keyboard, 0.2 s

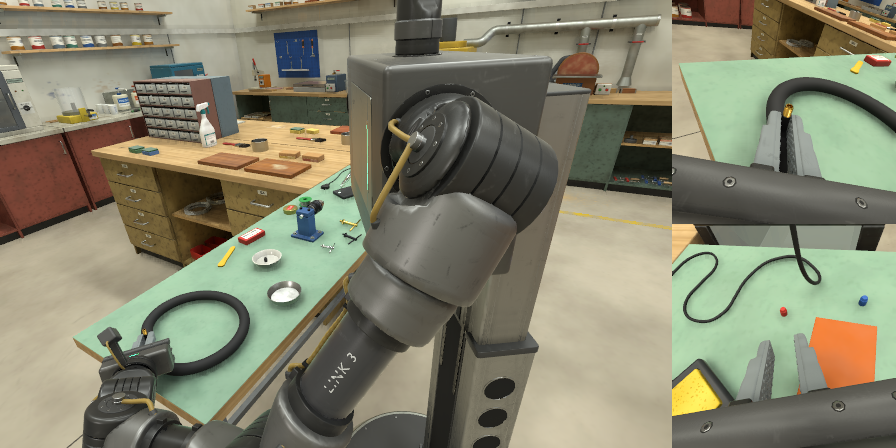R 190 517 1414, 9 60 80, 100 -3 -10, 22. L -423 530 543, -37 26 89, 92 0 38, 9. Base. Camera 568, -2 46 89, 100 5 0

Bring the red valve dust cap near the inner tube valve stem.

R> d3 f8 w17 i2 e1 j1 L> x9
